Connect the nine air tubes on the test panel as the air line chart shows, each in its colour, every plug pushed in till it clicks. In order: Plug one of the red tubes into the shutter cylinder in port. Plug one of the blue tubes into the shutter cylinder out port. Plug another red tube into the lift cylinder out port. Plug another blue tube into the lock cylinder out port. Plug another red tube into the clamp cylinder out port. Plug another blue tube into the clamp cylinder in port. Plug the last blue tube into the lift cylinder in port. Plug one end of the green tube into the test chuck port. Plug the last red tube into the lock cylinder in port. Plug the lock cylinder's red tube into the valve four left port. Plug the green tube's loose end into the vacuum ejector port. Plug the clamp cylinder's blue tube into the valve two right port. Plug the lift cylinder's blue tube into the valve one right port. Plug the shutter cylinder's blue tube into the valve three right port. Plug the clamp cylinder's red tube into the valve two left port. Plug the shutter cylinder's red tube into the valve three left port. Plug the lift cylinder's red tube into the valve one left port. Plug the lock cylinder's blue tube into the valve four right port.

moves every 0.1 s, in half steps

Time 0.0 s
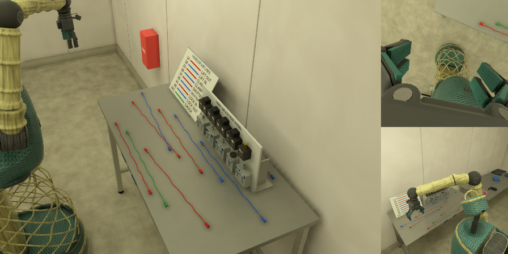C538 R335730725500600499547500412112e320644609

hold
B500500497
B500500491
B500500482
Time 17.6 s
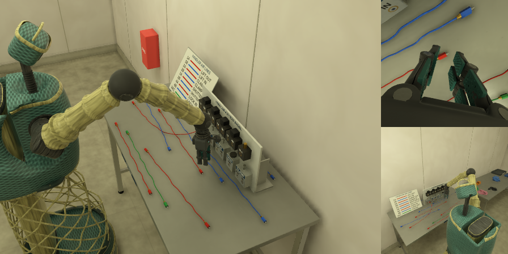C538 R516820592505600498463500407029e440682541

R558506385501538502500e505522450
R558504385499538503500e508524451
R558506383499536503500e509528455
R558506385501536502500e510530457
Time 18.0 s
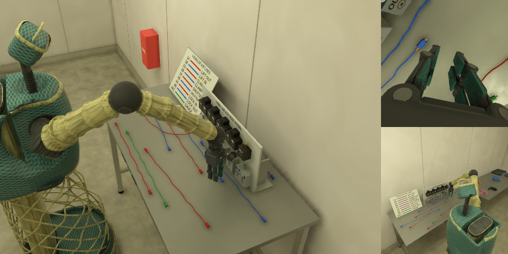C538 R529821567502600498439500421029e442687530

R558506385501538502500e510534457
R558504385500538500500e511536461
R559506387500538500500e514540464
R563506392500536500500
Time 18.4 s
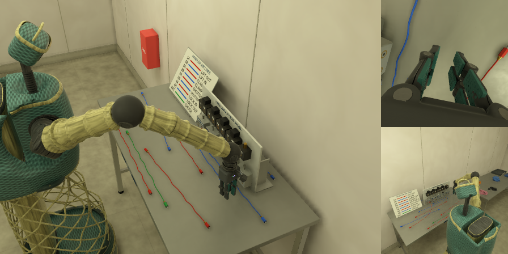C538 R542823542500600499419500442029e445696520

R576512403500530500500
R588516420502524499500
R595522449500516500500
R593522475499508498500e556586524
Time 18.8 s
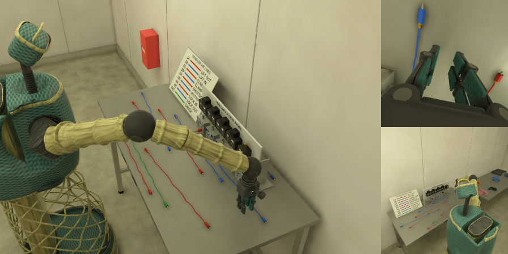C538 R562827527499600500411499455029e454711520

R582520495e549580529
R565516501e541568529
R545510505e529548526
R528508504e519530519
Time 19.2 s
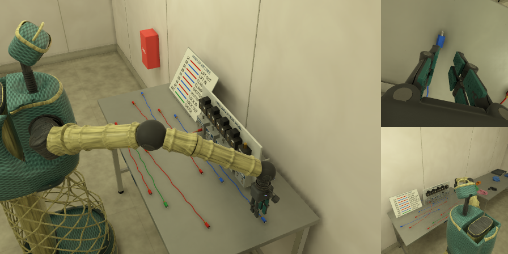C538 R575830526499600500410500456029e463726526

R514502504499500498500e509516508
hold
hold
hold
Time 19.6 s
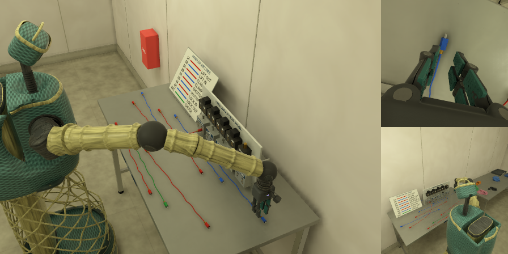C538 R576830526500600500410500456029e464728527

hold
hold
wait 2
R502508506
R507522508
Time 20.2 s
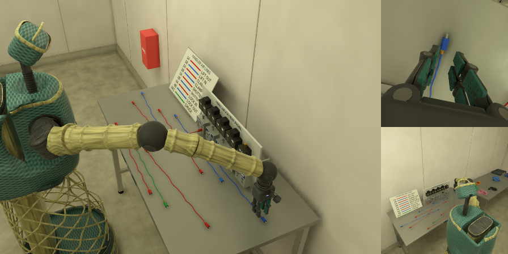C538 R576832527500600500410500456029e464729527

R507534508500498500500
R506536506
R501528504
R499516503
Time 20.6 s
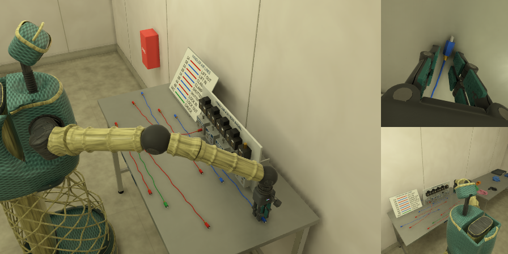C538 R577838527500600500411500455029e466734529

R498506501
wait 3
R499498503500500500471
hold
hold
